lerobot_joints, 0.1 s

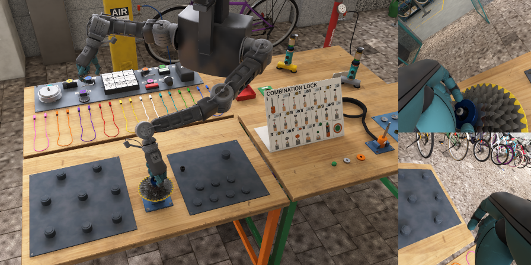R joints 73 86 -47 123 75 -89 49, 460 -400 383, -1 0 -100, 97 -26 -1, 38, tips 15 11 114, 15 83 114, 6 44 74, -10 40 66. L joints 75 -10 -81 36 35 -91 101, 689 12 119, 1 0 -100, -59 -81 0, 22, tips 16 -20 107, 17 -70 108, 6 -43 74, -10 -40 65. Torso joints 384. Base. Camera 1618 552 1303, -71 -27 -65, -37 93 2
{"right_j1.pos": 72.8, "right_j2.pos": 85.9, "right_j3.pos": -46.7, "right_j4.pos": 123.4, "right_j5.pos": 74.9, "right_j6.pos": -89.4, "right_j7.pos": 49.2, "right_grip.pos": 39, "right_thumb_x.pos": 15.2, "right_thumb_y.pos": 10.9, "right_thumb_z.pos": 113.8, "right_index_x.pos": 15.3, "right_index_y.pos": 83.4, "right_index_z.pos": 114.4, "right_middle_x.pos": 6.3, "right_middle_y.pos": 43.6, "right_middle_z.pos": 74.1, "right_ring_x.pos": -9.8, "right_ring_y.pos": 40.1, "right_ring_z.pos": 66.1, "left_j1.pos": 74.9, "left_j2.pos": -9.6, "left_j3.pos": -80.8, "left_j4.pos": 35.8, "left_j5.pos": 35.1, "left_j6.pos": -90.5, "left_j7.pos": 100.5, "left_grip.pos": 22, "left_thumb_x.pos": 16.1, "left_thumb_y.pos": -20.0, "left_thumb_z.pos": 106.8, "left_index_x.pos": 17.2, "left_index_y.pos": -70.0, "left_index_z.pos": 107.7, "left_middle_x.pos": 6.3, "left_middle_y.pos": -43.2, "left_middle_z.pos": 73.8, "left_ring_x.pos": -10.4, "left_ring_y.pos": -40.3, "left_ring_z.pos": 65.2, "t1.pos": 383.9, "forward.pos": 0.0, "left.pos": 0.0, "turn_left.pos": 0.0}

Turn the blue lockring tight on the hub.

{"right_j1.pos": 72.8, "right_j2.pos": 85.9, "right_j3.pos": -46.7, "right_j4.pos": 123.4, "right_j5.pos": 74.9, "right_j6.pos": -89.4, "right_j7.pos": 49.2, "right_grip.pos": 39, "right_thumb_x.pos": 15.2, "right_thumb_y.pos": 11.1, "right_thumb_z.pos": 113.9, "right_index_x.pos": 15.4, "right_index_y.pos": 83.6, "right_index_z.pos": 114.5, "right_middle_x.pos": 6.3, "right_middle_y.pos": 43.2, "right_middle_z.pos": 74.1, "right_ring_x.pos": -9.9, "right_ring_y.pos": 40.0, "right_ring_z.pos": 65.5, "left_j1.pos": 73.8, "left_j2.pos": -1.9, "left_j3.pos": -81.8, "left_j4.pos": 49.1, "left_j5.pos": 34.4, "left_j6.pos": -86.6, "left_j7.pos": 93.5, "left_grip.pos": 7, "left_thumb_x.pos": 17.1, "left_thumb_y.pos": -24.0, "left_thumb_z.pos": 104.8, "left_index_x.pos": 18.2, "left_index_y.pos": -64.0, "left_index_z.pos": 105.7, "left_middle_x.pos": 6.3, "left_middle_y.pos": -43.2, "left_middle_z.pos": 71.3, "left_ring_x.pos": -10.4, "left_ring_y.pos": -39.9, "left_ring_z.pos": 62.7, "t1.pos": 383.8, "forward.pos": 0.1, "left.pos": -0.1, "turn_left.pos": 0.0}
